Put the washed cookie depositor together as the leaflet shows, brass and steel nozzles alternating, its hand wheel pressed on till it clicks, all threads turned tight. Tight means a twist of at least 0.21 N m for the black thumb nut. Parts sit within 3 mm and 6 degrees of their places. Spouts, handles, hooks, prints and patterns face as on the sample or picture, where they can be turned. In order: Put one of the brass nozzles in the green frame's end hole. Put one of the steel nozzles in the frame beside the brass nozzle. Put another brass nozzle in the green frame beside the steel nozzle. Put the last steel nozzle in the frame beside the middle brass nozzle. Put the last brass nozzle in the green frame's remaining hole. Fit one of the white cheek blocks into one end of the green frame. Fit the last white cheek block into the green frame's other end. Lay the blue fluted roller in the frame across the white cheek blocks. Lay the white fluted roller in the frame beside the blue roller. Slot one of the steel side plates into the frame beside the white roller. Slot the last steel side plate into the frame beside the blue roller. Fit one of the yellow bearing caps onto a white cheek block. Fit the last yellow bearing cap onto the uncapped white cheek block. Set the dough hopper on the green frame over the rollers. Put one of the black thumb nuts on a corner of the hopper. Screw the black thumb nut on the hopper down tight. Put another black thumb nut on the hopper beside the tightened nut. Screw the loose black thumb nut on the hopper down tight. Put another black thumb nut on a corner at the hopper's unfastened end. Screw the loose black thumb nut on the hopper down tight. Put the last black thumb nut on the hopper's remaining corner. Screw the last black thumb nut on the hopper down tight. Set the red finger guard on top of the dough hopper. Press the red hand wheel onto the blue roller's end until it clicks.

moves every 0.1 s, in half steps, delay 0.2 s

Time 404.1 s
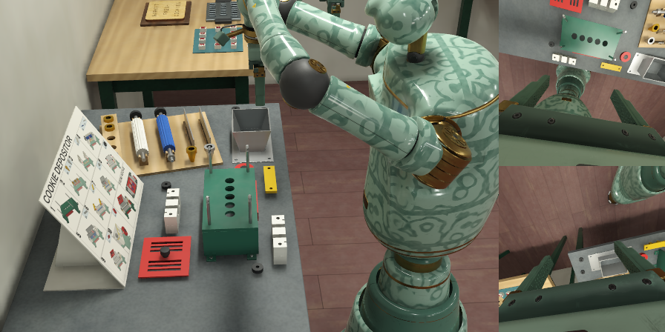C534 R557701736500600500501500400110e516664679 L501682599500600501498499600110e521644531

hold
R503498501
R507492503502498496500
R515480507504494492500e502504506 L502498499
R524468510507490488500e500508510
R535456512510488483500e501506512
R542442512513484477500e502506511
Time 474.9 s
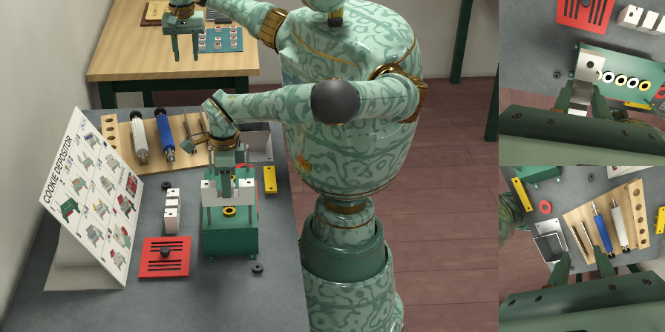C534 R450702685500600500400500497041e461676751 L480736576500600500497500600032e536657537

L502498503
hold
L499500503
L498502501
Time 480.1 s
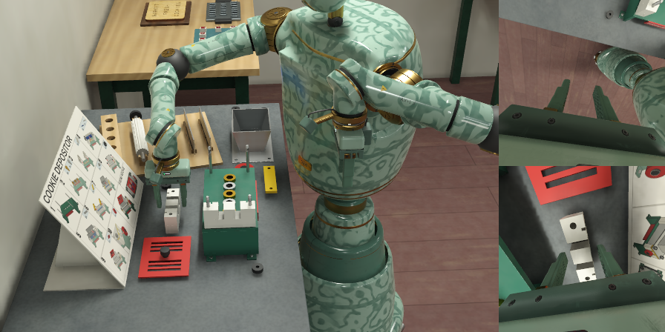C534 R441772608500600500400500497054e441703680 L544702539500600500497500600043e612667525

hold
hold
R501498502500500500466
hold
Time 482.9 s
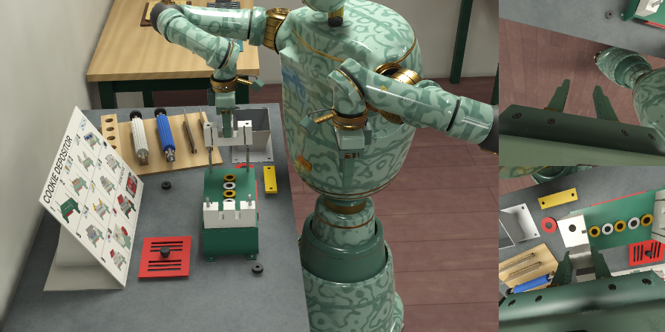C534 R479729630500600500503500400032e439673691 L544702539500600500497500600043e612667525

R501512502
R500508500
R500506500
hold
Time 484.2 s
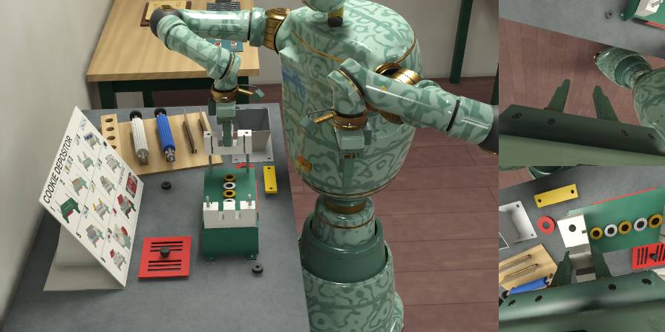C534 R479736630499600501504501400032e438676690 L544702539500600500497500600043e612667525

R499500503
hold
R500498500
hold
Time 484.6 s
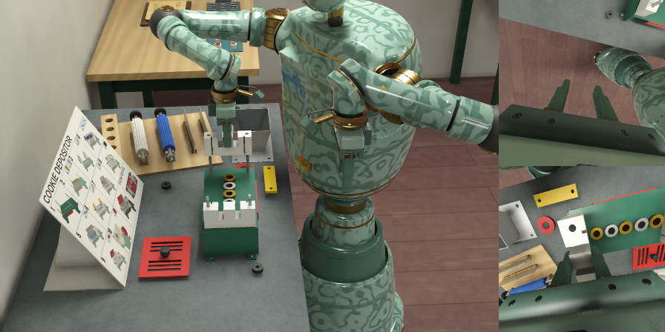C534 R479737631499600501503501400032e438677690 L544702539500600500497500600043e612667525

R501498497
R502498499
R504498502
hold
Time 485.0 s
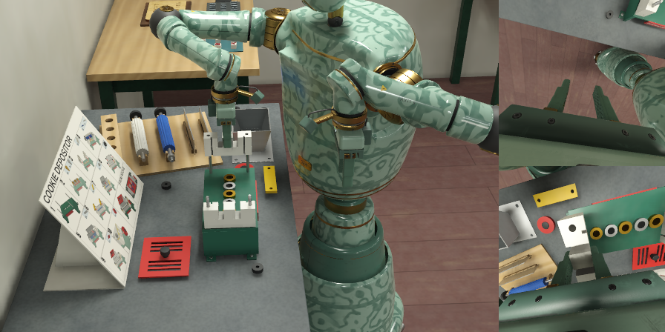C534 R479737630499600501504501400032e438677690 L544702539500600500497500600043e612667525

R499500503
R499502503
R500502500
hold
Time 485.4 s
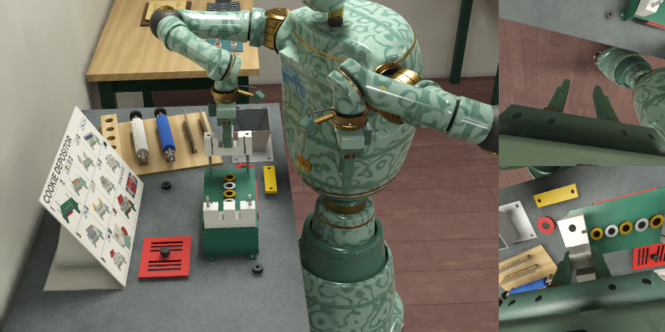C534 R479737631498600501504501400032e438677690 L544702539500600500497500600043e612667525

hold
hold
R500524500
R500548500
R501554502
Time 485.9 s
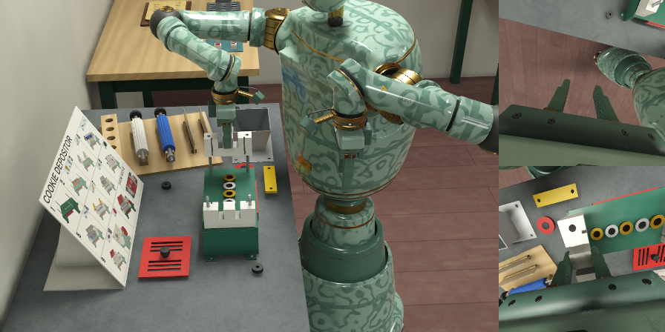C534 R479737631499600501504501400032e438677690 L544702539500600500497500600043e612667525

R501548502
R501536502
R501522502
R500514500
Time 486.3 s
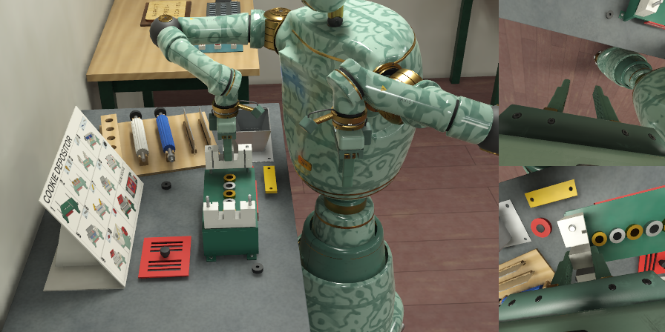C534 R479749631499600501504501400032e438684689 L544702539500600500497500600043e612667525

R498512501
hold
R501500502
hold
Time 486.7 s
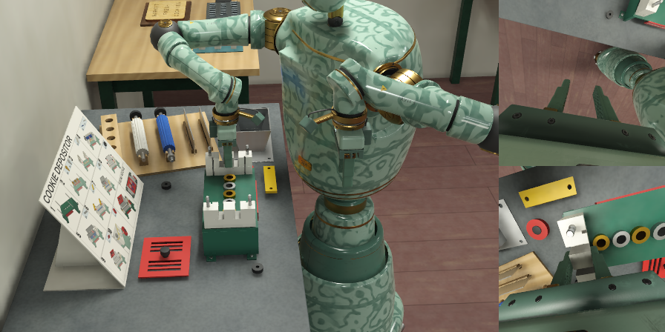C534 R479753631499600501504501400032e438686689 L544702539500600500497500600043e612667525

hold
R501500502498500501511
hold
R501500502500500500500
R500500500
R499484498
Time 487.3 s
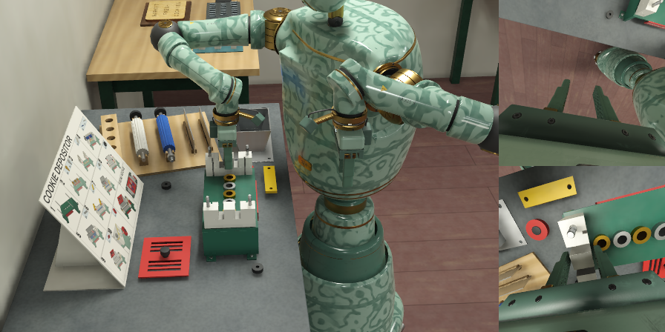C534 R479753631498600500503500400043e438686689 L544702539500600500497500600043e612667525

R500458500
R497432507500516500500
R490416517500544500500
R478422535500566500500
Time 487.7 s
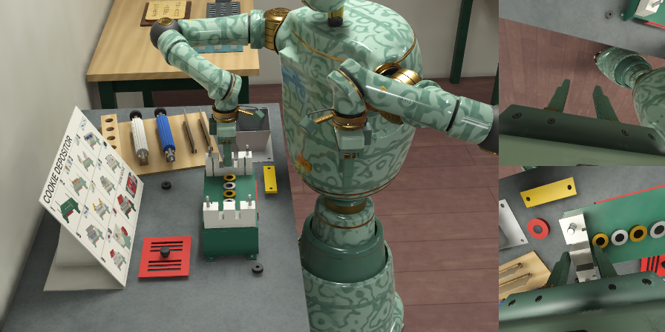C534 R479749631498600500503500400043e438684689 L544702539500600500497500600043e612667525

R464442554502582499500
R457462565502590499500
R456476567503592501500
R459486564503590501500
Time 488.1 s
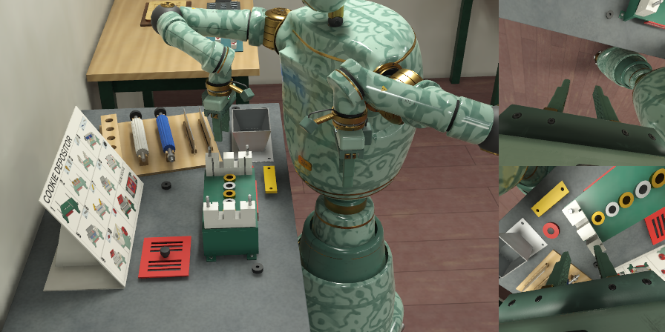C534 R474733637499600500459500409043e438677701 L544702539500600500497500600043e612667525

R461490560501590502500
R460492559501592502500
R462492558502590499500
R463494556502590499500
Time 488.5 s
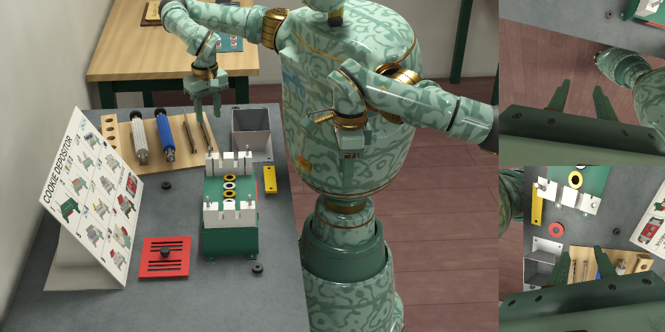C534 R466730650500600501415500447043e442679720 L544702539500600500497500600043e612667525

R463496556501590502500
R462496555501590502500
R464498554503590501500
R466502553503590501500
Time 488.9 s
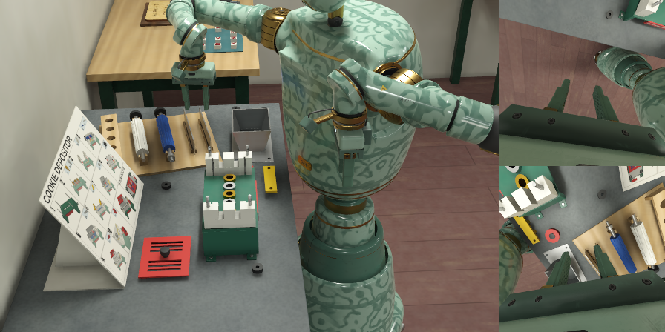C534 R457728662501600501401501514043e449681735 L544702539500600500497500600043e612667525

R464506554501590502500
R464508554501590502500
R464512554501590502500
R466518553501590502500
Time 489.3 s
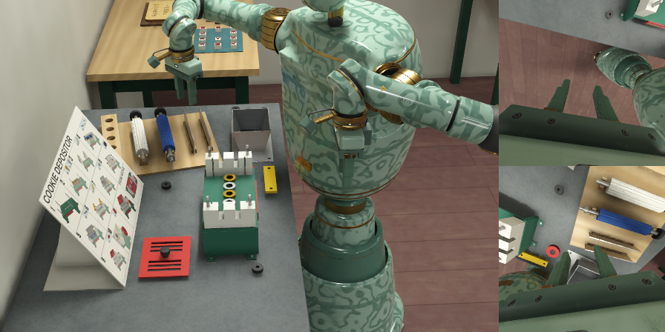C534 R449728674501600500432500573043e457684747 L544702539500600500497500600043e612667525

R465522551501590502500
R466528553500590500500
R466534553500590500500
R466538553503590501500
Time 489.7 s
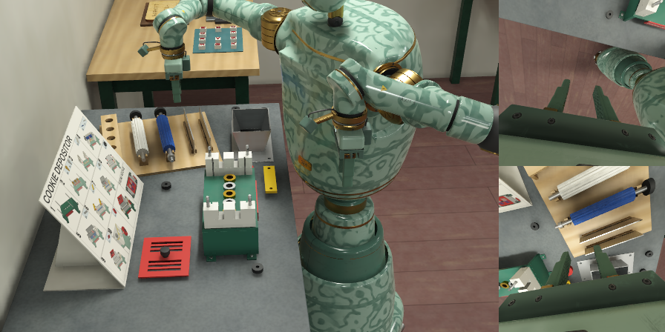C534 R441732685500600500494500600043e465685755 L544702539500600500497500600043e612667525

R465544551503590501500
R465552551501590502500
R464560554501592502500
R471566546501580502500
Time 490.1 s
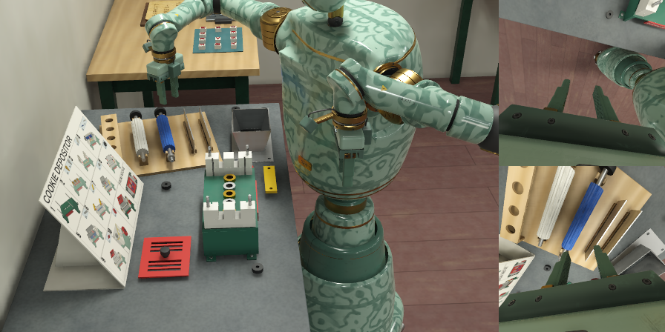C534 R432741698501600500565500576043e471685760 L544702539500600500497500600043e612667525

R483566528501558502500
R493550512500534500500
R499522503
hold
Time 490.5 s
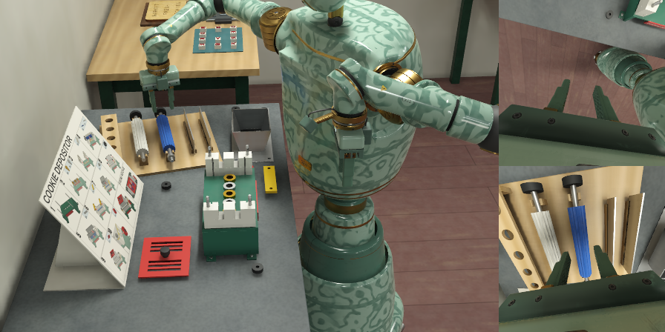C534 R426755707500600500596500528043e473686761 L544702539500600500497500600043e612667525

hold
R500498500
R499512498501500502517
R497534499
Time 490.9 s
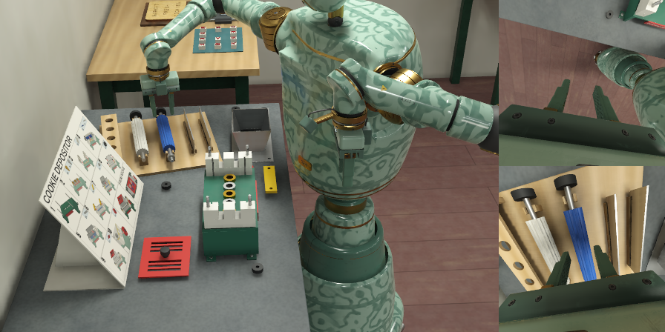C534 R426758708500600500597500523043e473686761 L544702539500600500497500600043e612667525

R498552501
R500558500
R500552500
R501538502
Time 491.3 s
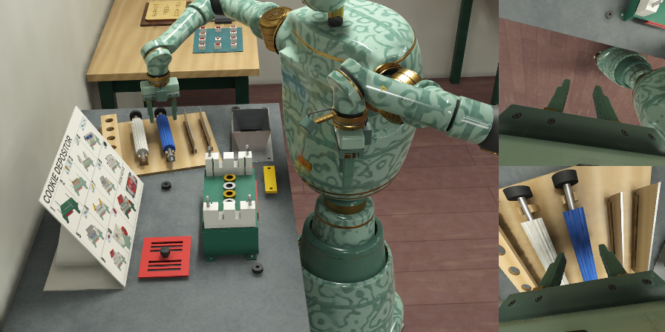C534 R426763708500600501597500523060e471687760 L544702539500600500497500600043e612667525

R501522502
hold
hold
hold
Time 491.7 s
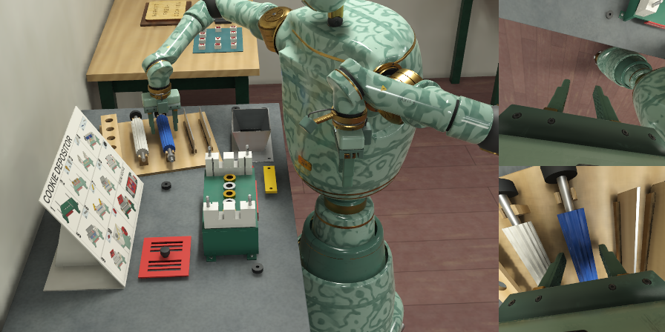C534 R426774708500600500597500523060e469689758 L544702539500600500497500600043e612667525

R500500500500500500466
hold
hold
hold
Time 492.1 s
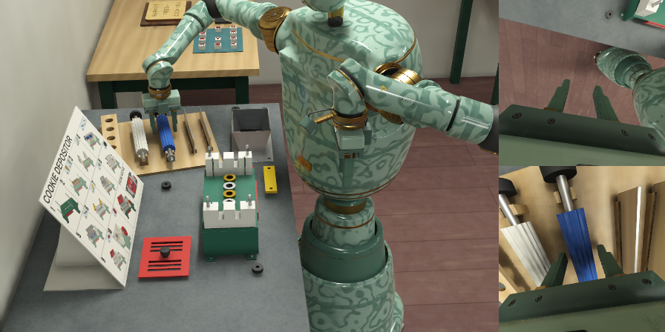C534 R426774708500600500597500523039e469689758 L544702539500600500497500600043e612667525

R500484500
R500456500
R504426492498490501500
R511402480498474501500
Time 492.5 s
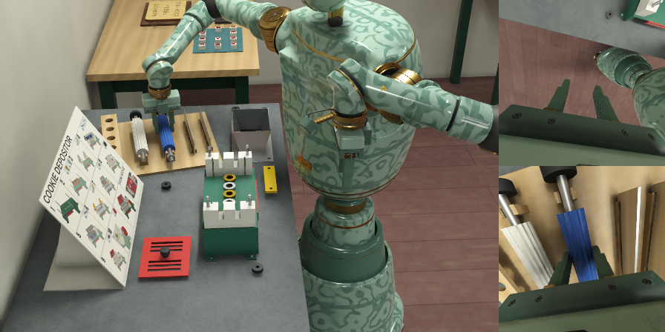C534 R426773708500600501597500523037e469688758 L544702539500600500497500600043e612667525

R522398461500458500500
R532408440499448498500
R539420422499440498500
R545428414500434500500
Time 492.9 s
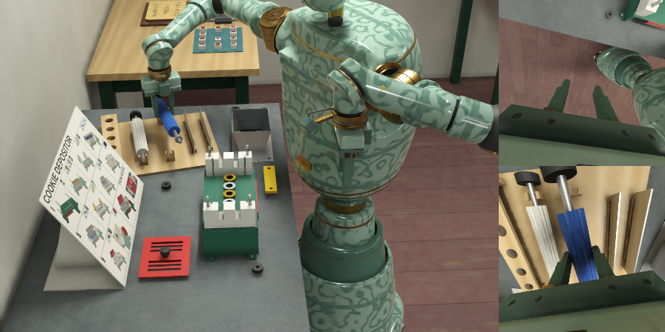C534 R428755704499600500592500540037e472686761 L544702539500600499497501600043e612667525

R547434410500430500500e446498457
R549442406499426498500e441492449
R550450403497422499500e438488434
R553458401499420498500e434488421
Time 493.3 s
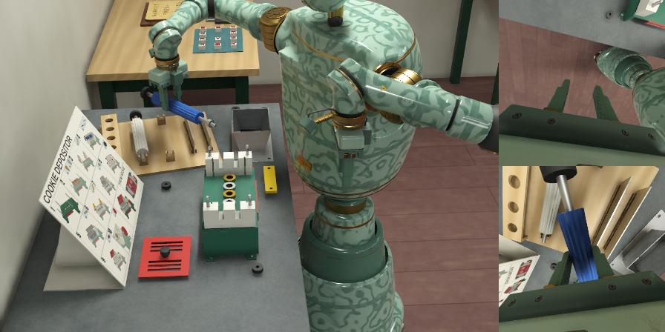C534 R437740686499600501563500578037e463686754 L544702539500600500497501600043e612666525

R554466398499420498500e435482409
R555476397499418498500
R557484396497418499500
R559492394499418498500
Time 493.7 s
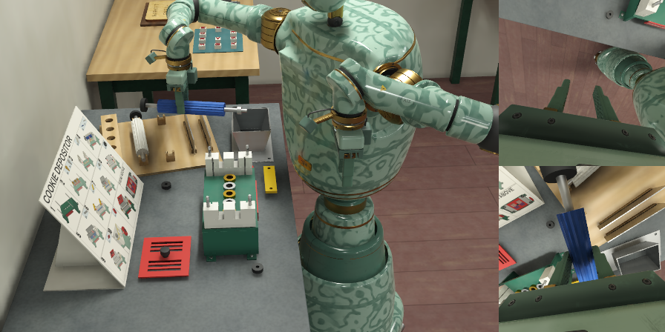C534 R448731665500600501509499600037e449683737 L544702539500600499497501600043e612667525

R558498393499418498500
R556500394499418498500
R556500394497422499500
R557502396497426499500
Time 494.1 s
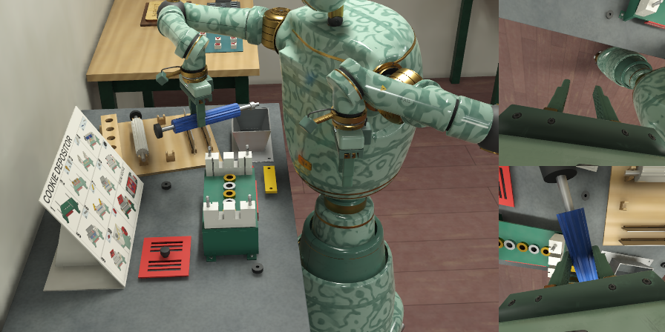C534 R461730642499600501449499586037e439680711 L544702539500600499497501600043e612667525

R559504394498428497500
R556506394499432498500
R555510397497438499500
R555516397497442499500
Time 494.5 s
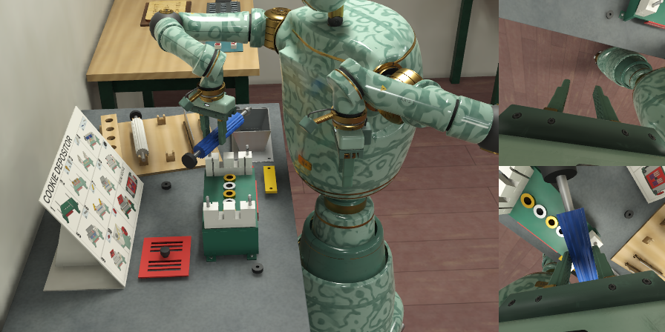C534 R473731620500600501411499545037e439678684 L544702539500600499497501600043e612667525

R546528418499454498500
R528544452499470498500
R511542480497484499500
R504520495
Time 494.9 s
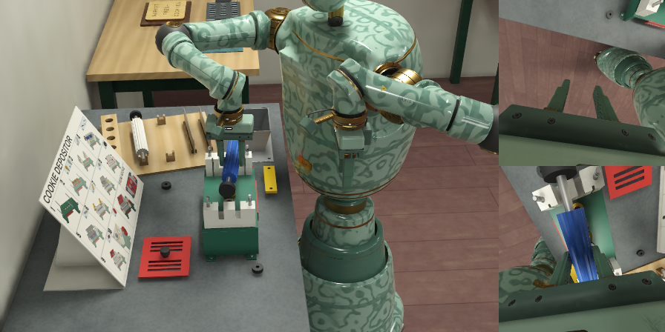C534 R484735599500600501400500505037e446678662 L544702539500600499497501600043e612667525

R500502500500498500500
hold
hold
R502500503501500502500
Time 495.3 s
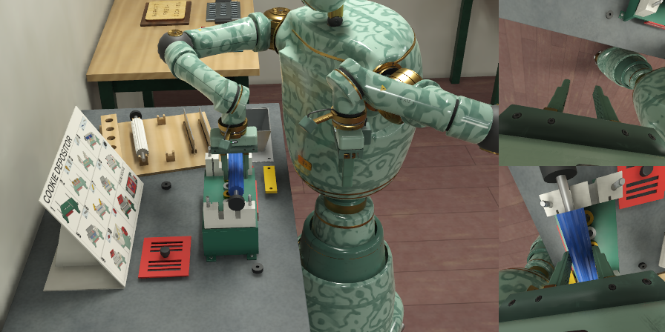C534 R485741597500600500400500497037e447681659 L544702539500600499497501600043e612667525

R502504503501500504500
R504508502
R503510501
R501510502
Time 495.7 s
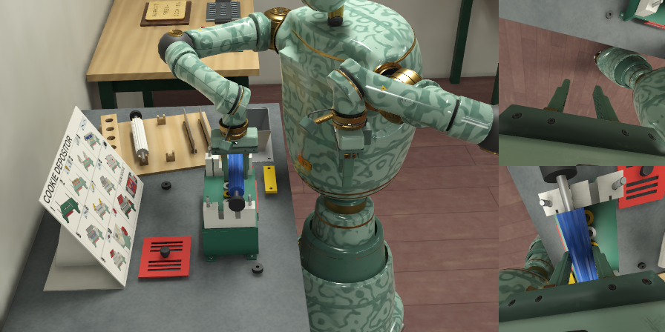C534 R485742597498600500400498497037e447681659 L544702539500600500497500600043e612667525

R499508503
R501504502
hold
hold
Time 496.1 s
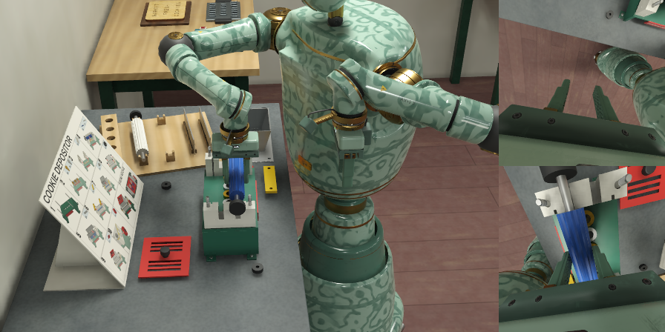C534 R485745597498600500400498497037e447683658 L544702539500600500497500600043e612667525

hold
R499516503
R499534503
R500534500
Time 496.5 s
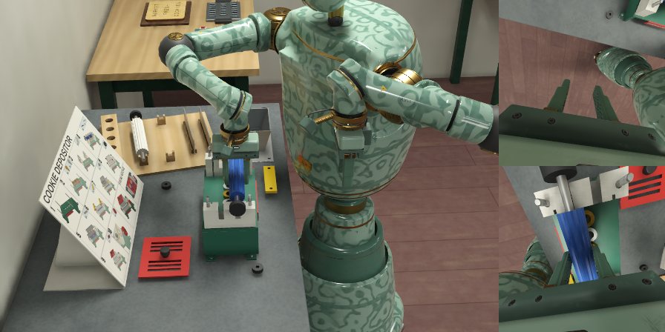C534 R485746597498600500400498497037e447683658 L544702539500600500497500600043e612667525

R500520500
R501512502
R501508502
R501504502
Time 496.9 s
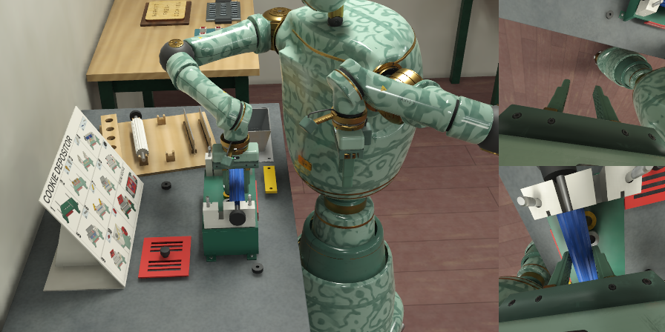C534 R485753597498600500400498497037e448687658 L544702539500600500497500600043e612667525

hold
hold
R501500502500500500510
R501500502500500500508
hold
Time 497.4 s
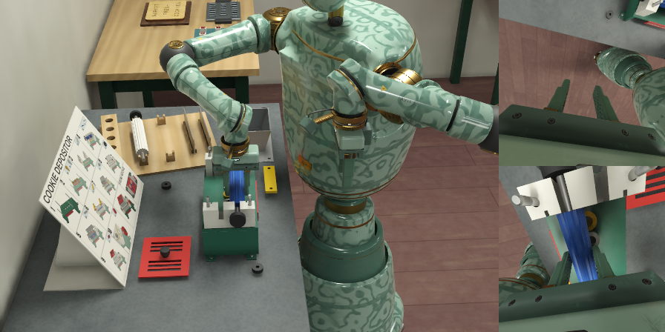C534 R485754597498600500400498497037e448688658 L544702539500600500497500600043e612667525

hold
R500484500
R500458500
R496434508500508500500
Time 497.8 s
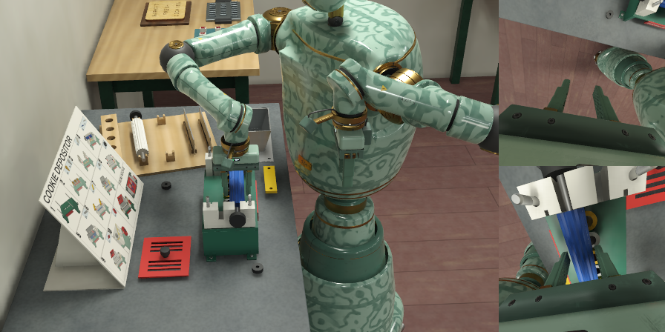C534 R485754597498600500400498497045e448689658 L544702539500600500497500600043e612667525

R488418518500520500500
R469424540502534499500
R449448571502548499500
R436472590500558500500
